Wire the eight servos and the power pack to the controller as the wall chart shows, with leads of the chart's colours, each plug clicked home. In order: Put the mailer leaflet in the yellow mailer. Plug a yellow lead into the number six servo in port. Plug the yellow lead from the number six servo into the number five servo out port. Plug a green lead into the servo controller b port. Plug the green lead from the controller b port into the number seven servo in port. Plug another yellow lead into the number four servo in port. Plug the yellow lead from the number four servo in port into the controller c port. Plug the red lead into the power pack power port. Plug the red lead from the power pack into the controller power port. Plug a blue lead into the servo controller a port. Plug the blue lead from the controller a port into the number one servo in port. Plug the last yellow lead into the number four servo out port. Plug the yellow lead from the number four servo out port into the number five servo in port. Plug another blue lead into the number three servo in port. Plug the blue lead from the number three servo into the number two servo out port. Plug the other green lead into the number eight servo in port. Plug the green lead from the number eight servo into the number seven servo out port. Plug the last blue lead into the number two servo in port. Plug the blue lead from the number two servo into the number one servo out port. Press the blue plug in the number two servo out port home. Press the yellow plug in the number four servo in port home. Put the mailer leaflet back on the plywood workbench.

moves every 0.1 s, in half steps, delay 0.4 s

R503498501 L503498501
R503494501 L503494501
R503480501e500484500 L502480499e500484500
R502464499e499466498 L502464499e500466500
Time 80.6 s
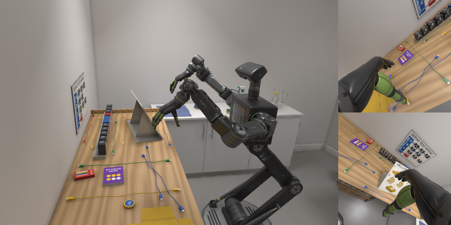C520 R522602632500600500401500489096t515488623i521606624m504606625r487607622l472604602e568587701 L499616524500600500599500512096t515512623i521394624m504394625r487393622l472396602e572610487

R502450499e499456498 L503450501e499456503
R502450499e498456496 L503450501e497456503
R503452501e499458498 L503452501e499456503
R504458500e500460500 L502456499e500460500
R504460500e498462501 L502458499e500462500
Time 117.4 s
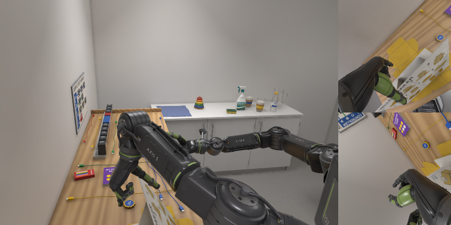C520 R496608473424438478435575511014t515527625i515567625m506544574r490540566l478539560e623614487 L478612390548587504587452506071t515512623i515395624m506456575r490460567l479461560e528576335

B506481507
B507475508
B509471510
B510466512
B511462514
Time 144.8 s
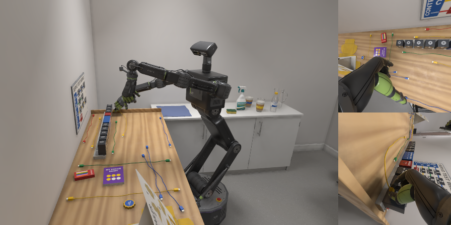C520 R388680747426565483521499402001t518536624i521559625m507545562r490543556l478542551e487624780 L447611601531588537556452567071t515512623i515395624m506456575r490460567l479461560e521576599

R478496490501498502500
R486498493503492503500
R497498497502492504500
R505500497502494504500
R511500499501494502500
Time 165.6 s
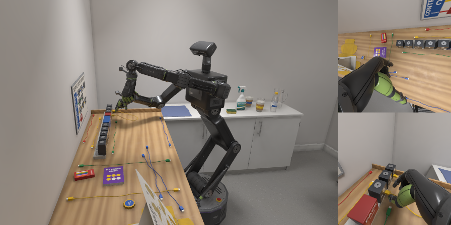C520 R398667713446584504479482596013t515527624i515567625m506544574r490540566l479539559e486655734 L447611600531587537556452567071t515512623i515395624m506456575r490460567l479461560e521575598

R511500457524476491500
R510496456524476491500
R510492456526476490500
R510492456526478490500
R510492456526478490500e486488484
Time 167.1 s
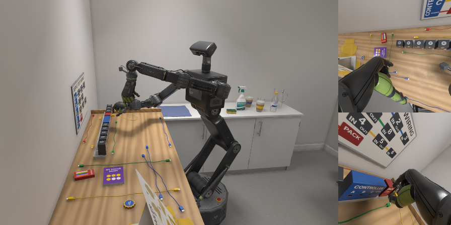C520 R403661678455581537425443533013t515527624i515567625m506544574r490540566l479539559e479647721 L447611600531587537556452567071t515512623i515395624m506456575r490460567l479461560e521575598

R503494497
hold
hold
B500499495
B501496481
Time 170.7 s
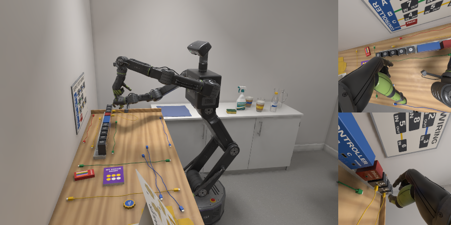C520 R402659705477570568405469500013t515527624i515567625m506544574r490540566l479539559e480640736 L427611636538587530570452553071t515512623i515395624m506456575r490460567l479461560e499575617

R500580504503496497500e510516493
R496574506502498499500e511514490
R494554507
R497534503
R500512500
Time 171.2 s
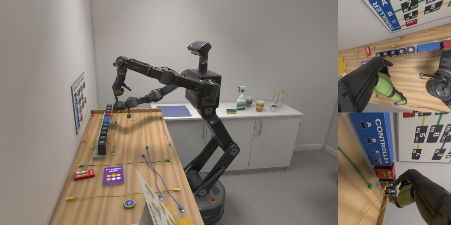C520 R403672702480564574402486486013t515527624i515567625m506544574r490540566l479539559e481642733 L427611636538587530570452553071t515512623i515395624m506456575r490460567l479461560e499575617

hold
hold
hold
hold
hold
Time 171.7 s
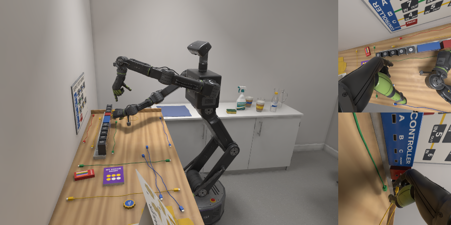C520 R402683703480564574402487485013t515527624i515567625m506544574r490540566l479539559e483644731 L427611636538587530570452553071t515512623i515395624m506456575r490460567l479461560e499575617

hold
R501500502
R499504503
R500510504
R499514507
R499518507
R497520503
R499518503
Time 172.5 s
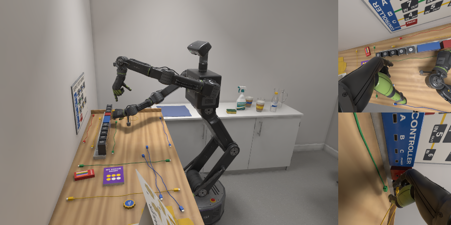C520 R401684703480564574402486485013t515527624i515567625m506544574r490540566l479539559e483644731 L427611636538587530570452553071t515512623i515395624m506456575r490460567l479461560e499575617

R500512500
R502508499
R502504499
hold
Rt501499501
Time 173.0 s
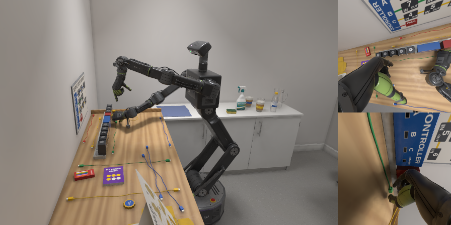C520 R400689704480564574402486486013t515527624i515567625m506544574r490540566l479539559e484645730 L427611636538587530570452553071t515512623i515395624m506456575r490460567l479461560e499575617

Rt501503501i500495500
hold
Rt501505500i500495500
Rt501506500i500495500
Rt501506500i500495500
Rt501505500i500495500
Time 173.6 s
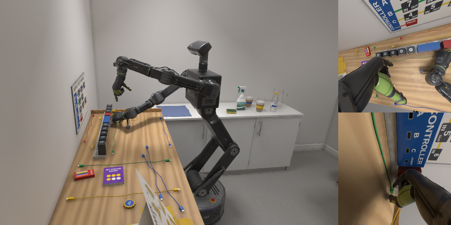C520 R400690704480564574402486485013t514527624i515566625m506544574r490540566l479539559e484645729 L427611636538587530570452553071t515512623i515395624m506456575r490460567l479461560e499575617

Rt501502499i500498499
Rt502511496i502489496m500500498r500500499l500501499
Rt503520493i503481492m500500497r500500497l501501498
R503498501t503515495i503486495l501500497
Rt502511496i502489496m500500497r500500497l501501497
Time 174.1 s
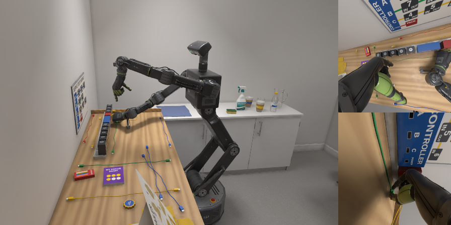C520 R400690704480564574402487485003t514533625i516559626m506544574r490540566l479539559e484645729 L427611636538587530570452553071t515512623i515395624m506456575r490460567l479461560e499575617

Rm500500497r500500497
Rt502511497m500500497l500500498
Rm500500497r500500497l500500498
hold
R503496501m500500497r500501497l500501498
R504486500
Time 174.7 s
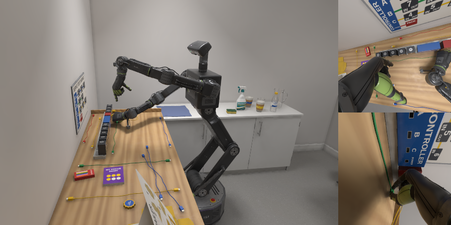C520 R400690704480564574402486485002t514534624i516558625m506544569r490540561l479540555e484645729 L427611636538587530570452553071t515512623i515395624m506456575r490460567l479461560e499575617

R509472500500498500500m500500497r500501498l500501498
R514448496
R517424494m500501497r500501498l500501499
R515404491499498503500t502513496
R512400488499496503500t502516495i502486495r500501499e480472514
R511416482502492504500t503518494i503484494r500501499e482472508
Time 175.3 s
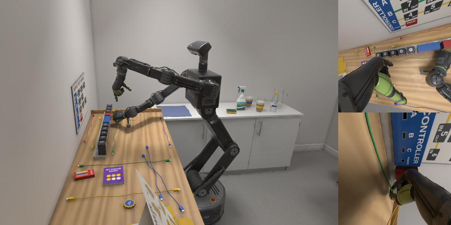C520 R401686704480564574402487485002t514534624i516558625m506544565r490541557l478541552e484645730 L427612636538587530569451553071t515512623i515395624m506456575r490460567l479461560e499575617

R511440475504484505500t503521492i503481492
R513472465505476506500t503518494i503483494
R516498459503470507500t502511496i502489496
R519516456504466509500t502511497
R517522457502464510500i501489496
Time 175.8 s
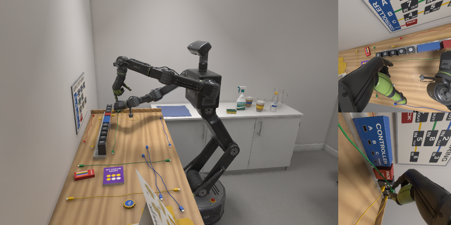C520 R404664700474563573404484479002t514535624i517558625m506545563r490542556l478542551e480641736 L427611636538587530570452553071t515512623i515395624m506456575r490460567l479461560e499575617

R517524457502462510500
R515520460502462508500t502513496i501488496
R512516464501462506500t502512496i501490496
R507512468503462505500t502513496i502488496
R505508469502462504500t502515495i502486495e497492532
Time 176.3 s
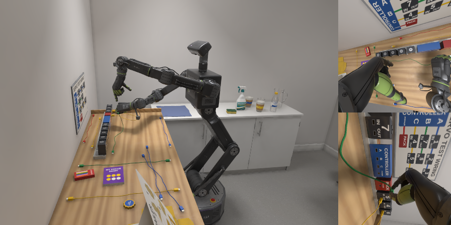C520 R407666687445557562418477448003t514534624i516558625m506545563r490543556l478542551e483644742 L427611636538587530570452553071t515512623i515395624m506456575r490460567l479461560e499575617

R504506471501462502500t502512496i502488496
R503504474501462502500t502515495i502485495
R502504475501462502500t502518494i503483494
R500504480503462501500t502515495i503485495
R500504485504462498500t502512496i502488495
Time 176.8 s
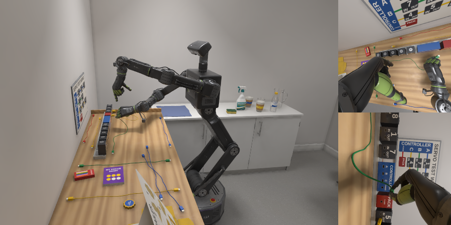C520 R408669678427553542439475425002t514534624i516558625m506545563r490543556l478542551e483645748 L427612636538587530569452553071t515512623i515395624m506456575r490460567l479461560e499575617

R499504489503460497500t502515495i502485494
R498502492505460496500t502517494i502483493
R498500496506462495500t503520492i504481492e482454528
R501498497506464495500t503523491i504479491
R506494499507464492500t504525490i504476489
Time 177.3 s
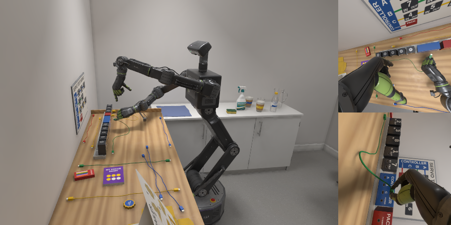C520 R407671671416552512472477407002t514534624i516558625m506545562r490543556l478542551e482640759 L427611636538587530570452553071t515512623i515395624m506456575r490460567l479461560e499575617

R511492499509464491500t504523491
R512492503511466490500
R511498506513468490500t505524490
R504508505512476488500
R496518502509482491500
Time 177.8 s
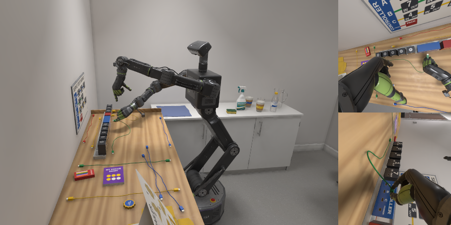C520 R408670669418556489502484401001t513535624i516558625m506545562r490543556l478542551e479629765 L427611636538587530569452553071t515512623i515395624m506456575r490460567l479461560e499576617

R493522499506490495500t505521492i504479491
R493520499505496496500t504518493i503482492
Rt504511497i502489496
R502500499
Rt503511497i502490497
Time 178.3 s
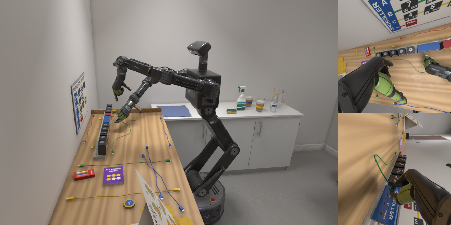C520 R408674669426563477524492403001t513535624i516558625m506545562r490543556l478542551e472608762 L427611636538587530570452553071t515512623i515395624m506456575r490460567l479461560e499575617

Rt501512496
hold
hold
hold
hold
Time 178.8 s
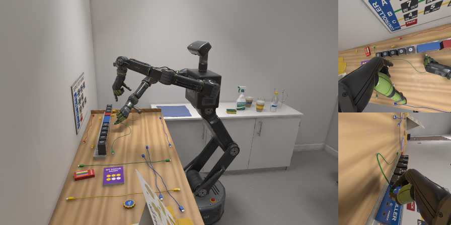C520 R408675669427565477525493403003t515534624i516558625m506545562r490543556l478542551e471608760 L427611636538587530570452553071t515512623i515395624m506456575r490460567l479461560e499575617

hold
Rt501510497i501488496
hold
R504500498
hold
hold
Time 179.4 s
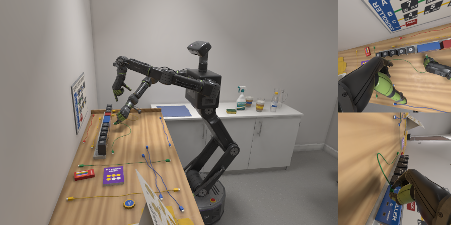C520 R408675669427565477525493403002t515535624i516559626m506545562r490543556l478542551e471608760 L427611636538587530570452553071t515512623i515395624m506456575r490460567l479461560e499575617

R503498501
hold
hold
R501500497501498502500
R500502496501496502500
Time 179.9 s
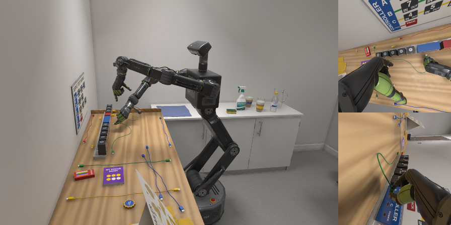C520 R408676669427565477525493403002t515534624i516558625m506545562r490543556l478542551e471608760 L427611636538587530570452553071t515512623i515395624m506456575r490460567l479461560e499575617

R497506495501494502500
R494508496501494502500
R491508495501494502500
R490506493501496502500
R491502495
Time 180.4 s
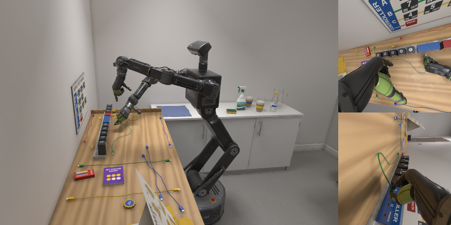C520 R407676669427564475527493404002t515534624i516558625m506545562r490543556l478542551e471608759 L427611636538587530570452553071t515512623i515395624m506456575r490460567l479461560e499575617

R492498497
R493496499
hold
R500498500
hold
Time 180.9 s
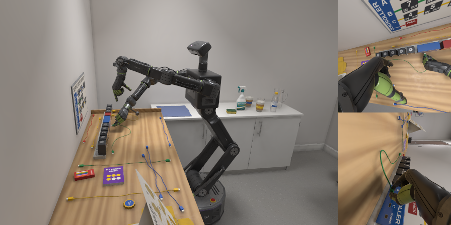C520 R404679668428564473530494405002t515534624i516558625m506545562r490543556l478542551e470609755 L427611636538587530570452553071t515512623i515395624m506456575r490460567l479461560e499575617

hold
Rt500510497i502488496
hold
hold
hold
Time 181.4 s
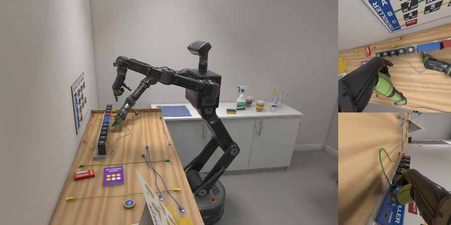C520 R403678668427563473530494405002t515534624i516558625m506545562r490543556l478542551e470609754 L427611636538587530570452553071t515512623i515395624m506456575r490460567l479461560e499575617

R502498499
R499498498
R497498497
R495498498
R493498499
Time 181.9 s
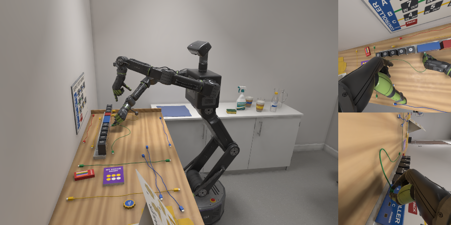C520 R403678667427563473530494405002t514534624i516558625m506545562r490543556l478542551e470609754 L427611636538587530569452553071t515512623i515395624m506456575r490460567l479461560e499575617

R489496501501500502500t501514496i503486495
R487498500t501516495i503484494
R483500501t501519493i503482492
R480500500t501521492i502480491
R480498500t501524491i502478490
